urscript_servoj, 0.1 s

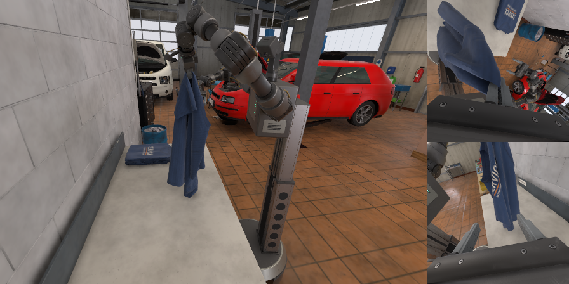R joints 114 60 -122 116 -10 39 -102, 469 -173 501, -5 92 -38, 100 6 1, 81. L joints 132 38 -91 92 -70 52 4, 489 149 708, 0 -63 -78, 26 -75 61, 3. Torso joints 931. Base. Camera 368 1154 805, -1 -91 -40, -100 -1 4
servoj([1.9911, 1.0542, -2.1236, 2.0219, -0.1737, 0.6823, -1.7749]) # right
rq_move(68) # right
servoj([2.3043, 0.6650, -1.5835, 1.6041, -1.2238, 0.9112, 0.0712]) # left
rq_move(247) # left
set_torso([0.931])
set_base([0.000, 0.000, 0.0000])

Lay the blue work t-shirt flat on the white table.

servoj([1.9302, 1.0695, -2.1265, 2.0264, -0.1208, 0.6557, -1.7892]) # right
servoj([2.3177, 0.6603, -1.5994, 1.5993, -1.2213, 0.9187, 0.1909]) # left
rq_move(241) # left
set_torso([0.932])
